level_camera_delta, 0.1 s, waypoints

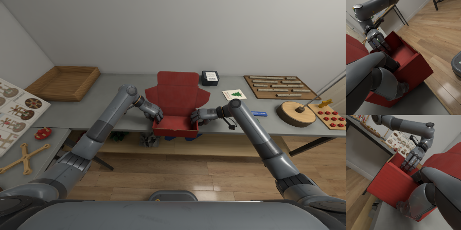R 135 560 382, -42 91 4, -90 -42 10, 13, tips 18 36 122, 25 67 125, 6 64 124, -14 66 121. L -105 547 392, 8 100 -2, -98 8 16, 3, tips 17 -44 121, 25 -65 125, 6 -64 123, -14 -62 120. Base. Head 0 52. Camera 1371, 0 78 62, 100 0 0

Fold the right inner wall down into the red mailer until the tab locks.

R505518500499500500488t499502500i500492499m500500500r500499500 L498503502499499502497t504476487i498521493m500507497r500502499 B500500499 E500499
